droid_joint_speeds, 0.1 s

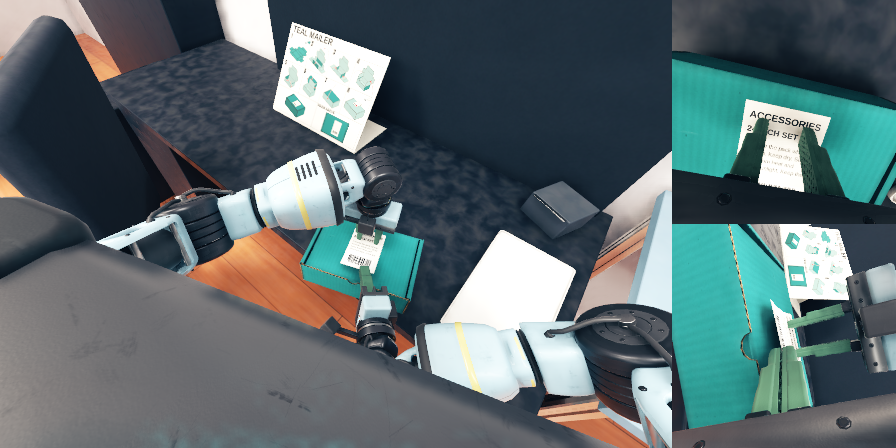R joints 79 5 -127 99 -30 -84 33, 426 72 833, 89 41 -19, 21 0 98, 0. L joints 70 17 -63 82 49 -94 54, 520 92 833, 7 0 -100, 1 -100 1, 30. Torso joints 473. Base. Head 21 53. Camera 137 27 1384, 56 22 -80, 36 -93 0

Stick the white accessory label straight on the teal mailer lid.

[0.02, 0.01, 0.03, 0.06, 0.02, -0.04, -0.04, 0.91, 0.00, 0.00, 0.00, 0.00, 0.00, 0.00, 0.00, 0.73, 0.000, 0.000, 0.000, 0.00, 0.00, 0.00]
